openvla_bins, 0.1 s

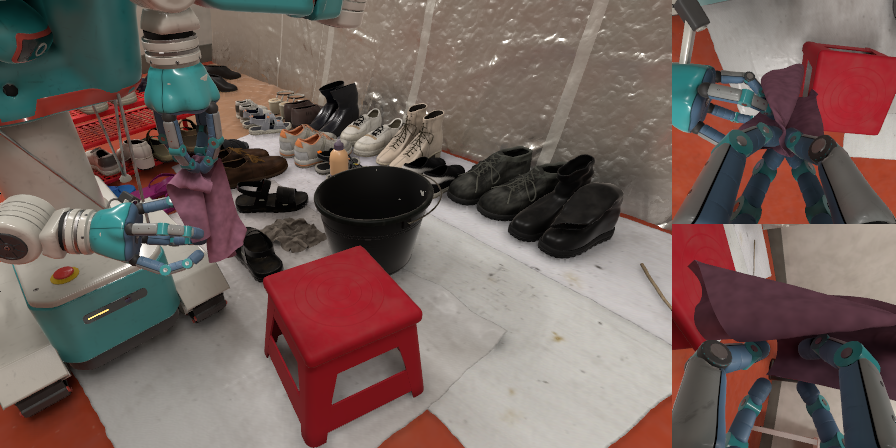R -195 18 579, 98 5 22, 22 -19 -96, 36, tips 0 -25 123, 25 0 123, 0 25 123, -25 0 123. L -184 -82 551, 1 83 56, 22 -55 81, 0, tips 0 7 125, 10 0 124, 0 -7 122, -9 0 125. Camera 740, -2 -83 -56

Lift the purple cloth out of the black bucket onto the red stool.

128 128 128 128 128 128 73 128 128 128 128 128 128 128 128 128 128 128 128 128 128 128 128 128 128 0 128 128 128 128 128 128 128 128 128 128 128 128
